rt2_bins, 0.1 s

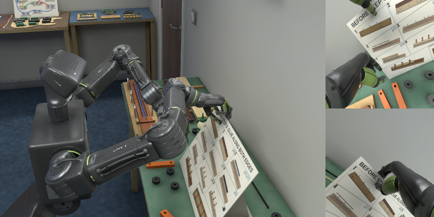R 590 -9 253, 42 -20 -88, 90 4 42, 10, tips 15 36 123, 23 62 125, 6 60 124, -10 43 57, -22 42 52. L 455 81 130, 0 -7 -100, -100 0 0, 7, tips 15 -31 125, 15 -63 125, 7 -43 74, -10 -40 66, -22 -39 59. Base. Camera 151 -1050 916, 18 86 -48, 98 -21 0

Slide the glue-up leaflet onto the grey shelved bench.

0 127 110 128 128 128 128 254 128 128 128 128 128 128 128 128 128 128 128 128 128 128 128 128 128 128 128 128 128 236 128 128 128 128 128 128 128 128 128 128 128 128 128 128 128 128 128 128
